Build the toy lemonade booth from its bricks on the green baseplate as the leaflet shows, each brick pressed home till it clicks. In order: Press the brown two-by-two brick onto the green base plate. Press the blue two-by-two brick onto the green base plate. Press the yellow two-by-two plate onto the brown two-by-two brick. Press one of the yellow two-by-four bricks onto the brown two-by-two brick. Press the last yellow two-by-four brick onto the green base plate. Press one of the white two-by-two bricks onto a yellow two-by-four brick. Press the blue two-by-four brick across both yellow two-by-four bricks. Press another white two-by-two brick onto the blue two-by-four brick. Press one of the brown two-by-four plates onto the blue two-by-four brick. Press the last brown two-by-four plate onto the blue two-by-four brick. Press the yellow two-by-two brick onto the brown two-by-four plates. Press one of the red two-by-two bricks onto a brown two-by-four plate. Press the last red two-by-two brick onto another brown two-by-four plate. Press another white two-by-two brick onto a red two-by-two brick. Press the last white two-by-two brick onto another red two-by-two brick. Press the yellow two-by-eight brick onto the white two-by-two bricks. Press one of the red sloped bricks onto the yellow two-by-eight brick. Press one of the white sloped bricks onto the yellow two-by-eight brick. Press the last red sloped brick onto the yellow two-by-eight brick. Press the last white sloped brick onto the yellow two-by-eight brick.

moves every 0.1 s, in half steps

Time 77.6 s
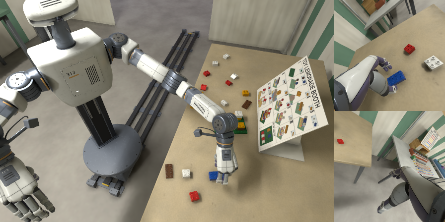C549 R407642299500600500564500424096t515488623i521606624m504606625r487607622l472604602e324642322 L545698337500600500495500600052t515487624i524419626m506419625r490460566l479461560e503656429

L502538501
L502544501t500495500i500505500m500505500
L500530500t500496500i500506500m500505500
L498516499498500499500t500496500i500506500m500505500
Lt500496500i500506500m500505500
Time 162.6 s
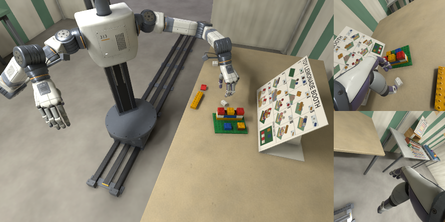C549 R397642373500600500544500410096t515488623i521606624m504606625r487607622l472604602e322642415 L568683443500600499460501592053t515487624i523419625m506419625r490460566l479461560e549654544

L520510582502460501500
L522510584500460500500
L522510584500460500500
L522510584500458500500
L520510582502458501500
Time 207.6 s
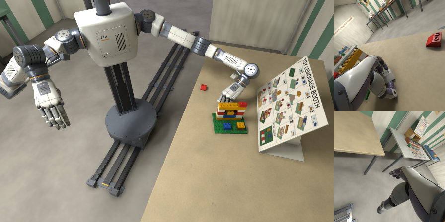C549 R397642373500600500544500410096t515488623i521606624m504606625r487607622l472604602e322642415 L572709442488599492584515553024t517480607i517426608m506456574r490460566l479461560e542660509

hold
Li500505500
Lt499502500i500505500
Lt500501499i500502499
Lt500497498i501505497m500500498r500500498l500499498
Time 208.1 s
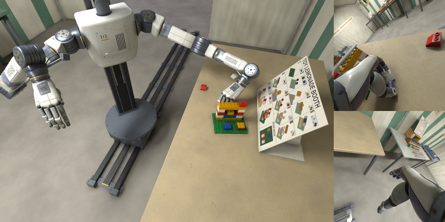C549 R397642373500600500544500410096t515488623i521606624m504606625r487607622l472604602e322642415 L572709442488599492584515553018t517477606i517432608m506456573r490460566l479461560e542660509

Lt501492497i502508496m500500497r500500497l501500497
Lt501490497i502509496m500500497r500500497l501500497
Lt501489497i502511497m500500497r500500497l501499497
Lm500500497r500500497l501500498
Li501511496m500500497r500500497l500500498
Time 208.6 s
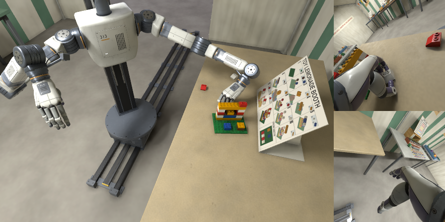C549 R397642373500600500544500410096t515488623i521606624m504606625r487607622l472604602e322642415 L572709442488599492584514553016t517476607i518433608m506456568r490460561l479460555e542660509

Lt501489496m500500497r500500497l500500498
hold
L498498499m500500497r500499498l500499498
L498488499
L500472500
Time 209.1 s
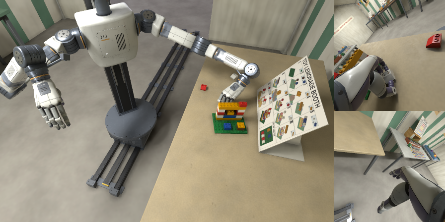C549 R397642373500600500544500410096t515488623i521606624m504606625r487607622l472604602e322642415 L572708442488599493584514553016t517476608i517434607m506456564r491459558l479459552e543660510

L500458500m500499498r499499499l500499499
L500444500500492500500
L500438500500482500500e518488539
L500438496500472500500i502510496r500499499
L499440490501464498500
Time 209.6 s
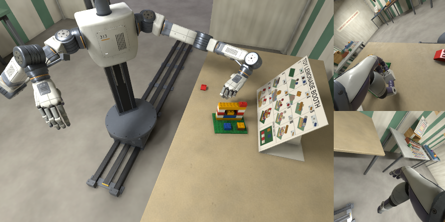C549 R397642373500600500544500410096t515488623i521606624m504606625r487607622l472604602e322642415 L572694442489599491576514564016t517476608i518434607m506455562r490458556l478459551e546657517

L500444481503460499500
L502446473503458499500
L503452464501458498500
L503456457502458497500
L503462453504458498500
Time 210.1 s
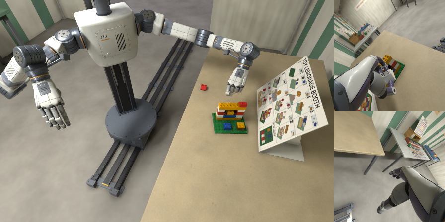C549 R397642373500600500544500410096t515488623i521606624m504606625r487607622l472604602e322642415 L573682433494599491548511587016t517476608i518434607m506455562r490458556l478459551e547655523

L505466449503460499500
L505468447503460499500
L505470447501460498500
L504474444503458499500
L505480447503460499500
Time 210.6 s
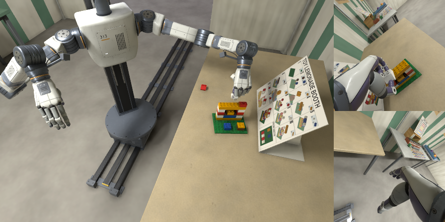C549 R397642373500600500544500410096t515488623i521606624m504606625r487607622l472604602e322642415 L574674420497600492515508599016t517476608i518434607m506455562r490458556l478459551e547652517

L503500457501470498500
L502520473501480498500t501489494i501510497r500499499e498500492
L501530487
L502526497
hold
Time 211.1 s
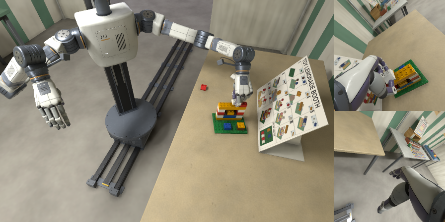C549 R397642373500600500544500410096t515488623i521606624m504606625r487607622l472604602e322642415 L575679415499600493503507600016t518475607i517433608m506455562r490457556l478458551e546653514

hold
L500500500
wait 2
L504506500
L508510502501502498500
L508512502
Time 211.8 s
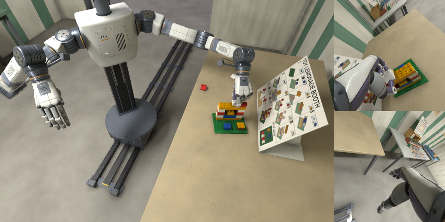C549 R397642373500600500544500410096t515488623i521606624m504606625r487607622l472604602e322642415 L576680415499600493504507600016t518475607i517433608m506455562r490457556l478458551e546653514

L504508500
L501506498
L500506500
L500512500
L500516500
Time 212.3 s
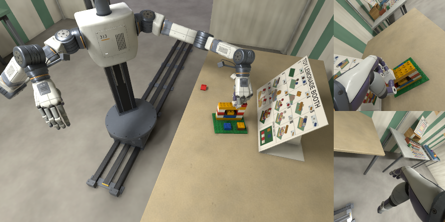C549 R397642373500600500544500410096t515488623i521606624m504606625r487607622l472604602e322642415 L576681415500600493504507600016t518475607i517433608m506455562r490457556l478458551e546654514

L500522500
L500528500
hold
hold
Lt499490496
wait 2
L501510498500500500500t500495498i501506498
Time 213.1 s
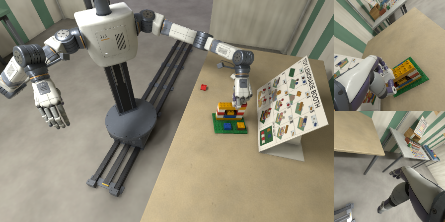C549 R397641373500600500544500410096t515488623i521606624m504606625r487607622l472604602e322642415 L576683415500600492504508600016t518475606i517432608m506455562r490457556l478458551e545655514

L500504500t501500500i500501500
L500500500t500502500i500498500
L500496500t499505500i499496500
L500486500t498508501i499491499m500501503r500501502l500501502
L500476500i499493500m500501506r500503503l500501504
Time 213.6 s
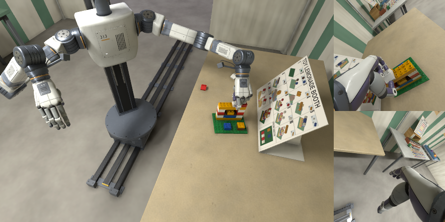C549 R397642373500600500544500410096t515488623i521606624m504606625r487607622l472604602e322642415 L576682415500600492504508600024t517480606i516427608m506455563r490457556l478459552e546654514

L500464500m500500507r500502506l500501503
L500454500m500500506r500501504l501501505
L500454500i500501500m500500505
L500464500m500501504r500500502l501501504
L500480500r500500502l500500502
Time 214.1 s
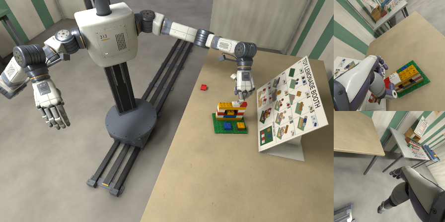C549 R397642373500600500544500410096t515488623i521606624m504606625r487607622l472604602e322642415 L576672415500600492504508600028t516483607i516424608m506456573r490460562l479461558e546650513

L500492500r500500502l500500501
Lr500500502
Lr500500502
hold
B502498502
B507492506
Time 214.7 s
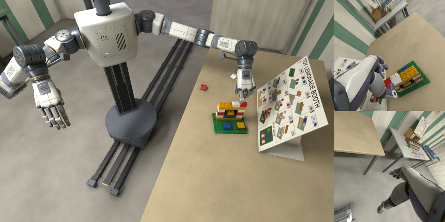C549 R397641372500600500545500411096t515488623i521606624m504606625r487607622l472604602e322642414 L576671416500600492503508600028t516483607i516424608m506457574r490460566l479461559e546650513

B514484513
B523476519
B529469525
B534462530
L499500497 B537457534
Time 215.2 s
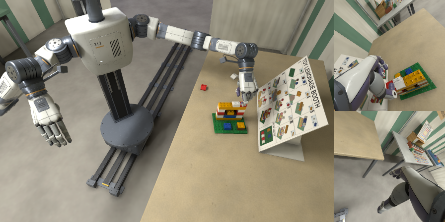C549 R404642352500600500552500415096t515488623i521606624m504606625r487607622l472604602e325642390 L578671411501600492495508600028t516483607i516424608m506457574r490460566l479461559e540650506

B540451538
B540448540
B540446540
B537447538
B533447537
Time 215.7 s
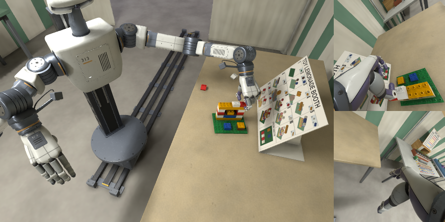C549 R415642320500600500564500423096t515488623i521606624m504606625r487607622l472604602e331642347 L579671404502600493480508598028t516483607i516424608m506457574r490460566l479461559e528650493

B528452534
B525458530
B519464525
B513472519
B509482512
